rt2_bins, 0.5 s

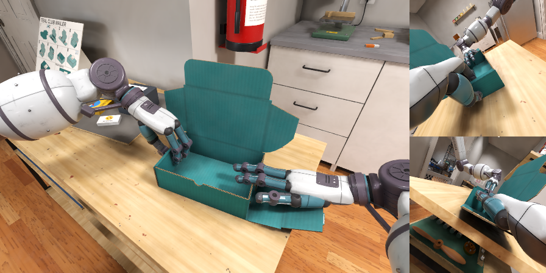R 638 -205 -23, -9 48 -87, -5 87 49, 33, tips 72 128 92, 37 174 121, 6 189 126. L 625 78 42, 1 -24 -97, -6 97 -24, 4, tips 22 -49 151, 29 -73 154, 6 -74 153. Base. Camera 298 -212 441, 68 39 -62, 47 -88 -3

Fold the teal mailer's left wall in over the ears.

0 128 128 128 128 128 128 216 128 128 128 128 129 128 129 128 129 128 127 121 175 131 128 255 128 128 128 128 128 128 128 129 128 128 128 128
